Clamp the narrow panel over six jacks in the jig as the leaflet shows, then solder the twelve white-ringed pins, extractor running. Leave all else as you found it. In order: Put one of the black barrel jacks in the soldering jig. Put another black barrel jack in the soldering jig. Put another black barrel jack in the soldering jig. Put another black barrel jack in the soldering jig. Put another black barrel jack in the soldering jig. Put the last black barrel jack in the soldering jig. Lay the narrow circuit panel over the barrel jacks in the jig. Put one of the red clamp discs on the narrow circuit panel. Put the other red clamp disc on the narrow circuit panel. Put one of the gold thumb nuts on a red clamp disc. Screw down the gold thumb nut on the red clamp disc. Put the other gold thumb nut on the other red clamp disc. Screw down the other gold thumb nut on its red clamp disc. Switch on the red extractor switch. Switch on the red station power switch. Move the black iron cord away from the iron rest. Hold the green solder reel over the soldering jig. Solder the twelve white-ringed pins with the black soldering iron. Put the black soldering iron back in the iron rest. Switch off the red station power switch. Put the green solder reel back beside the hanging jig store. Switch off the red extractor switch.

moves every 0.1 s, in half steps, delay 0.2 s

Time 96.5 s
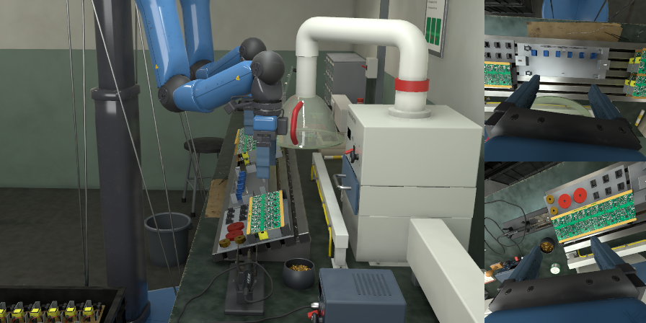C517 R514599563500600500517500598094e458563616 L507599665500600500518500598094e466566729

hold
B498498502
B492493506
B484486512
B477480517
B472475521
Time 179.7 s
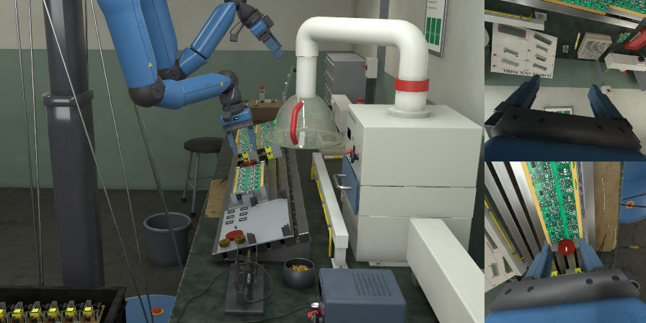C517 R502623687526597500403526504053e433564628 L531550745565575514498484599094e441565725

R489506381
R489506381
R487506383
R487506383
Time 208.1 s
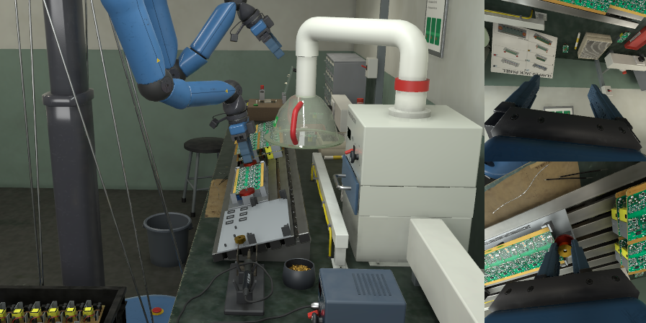C517 R505632699526596499534492594026e440560639 L531550745565575514497484599094e441565725

R498500501517556500500
R498500501511538500500
R498500501508534499500
R500500500510534498500
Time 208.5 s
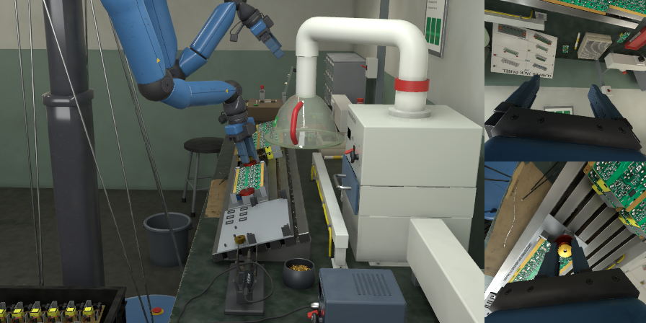C517 R505632699526597499572482567026e440560639 L531550745565575514497484599094e441565725

R500500500510534498500
R500500500508532499500
R500500500508532499500
R500500500510534498500
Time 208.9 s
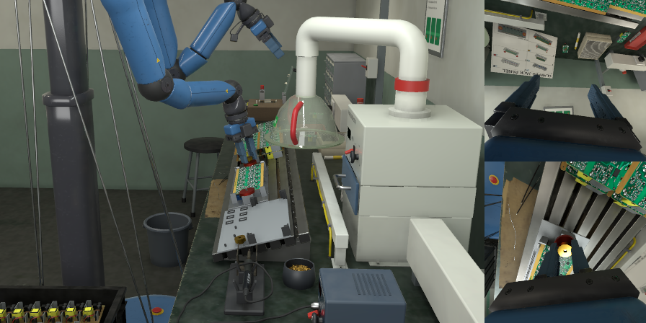C517 R505632699526597499585478548026e440560639 L531550745565575514497484599094e441565725

R500500500510534498500
R500500500508532499500
R500500500508532499500
R500500500515552499500
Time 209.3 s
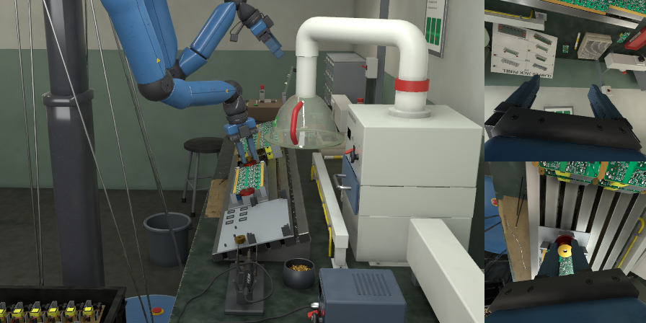C517 R505632699526597499594475523026e440560639 L531550745565575514497484599094e441565725

R500500500523580498500
R500500500519568500500
R500500500508532499500
hold
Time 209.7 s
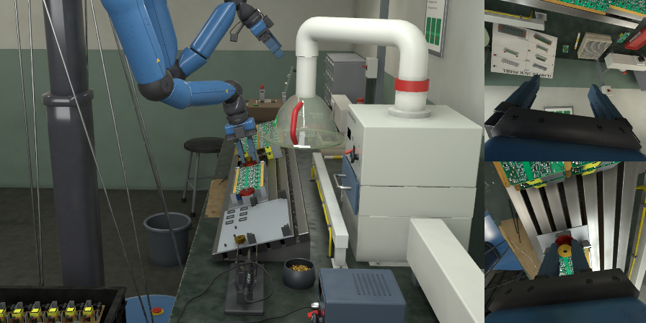C517 R505632699526597499594475477026e440560639 L531550745565575514497484599094e441565725

hold
R500500500500500500510
R500500500500500500507
hold
hold
